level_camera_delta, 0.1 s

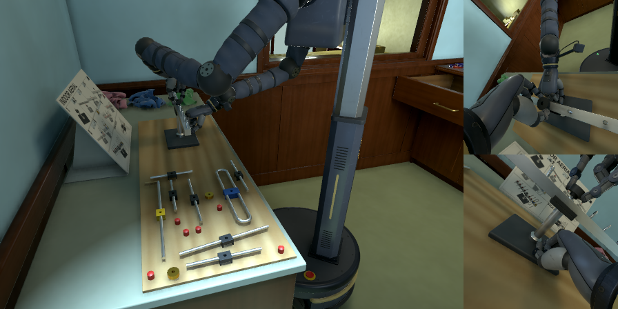R -176 506 1154, -34 94 -11, -90 -35 -25, 0, tips 34 65 102, 20 42 64, 5 40 64, -10 37 58, -22 37 55. L -206 349 1114, 0 100 0, -54 0 -84, 15, tips 15 -26 124, 15 -68 126, 7 -45 63, -10 -43 56, -22 -42 51. Base. Camera 1298, 0 46 89, 100 1 0

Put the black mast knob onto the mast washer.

R501514502502501499500t499492505i500500501m500500500r500500500l500500501 L499502499499457500504t500503500i500497500m500500500r500501500l500500500 B500500500
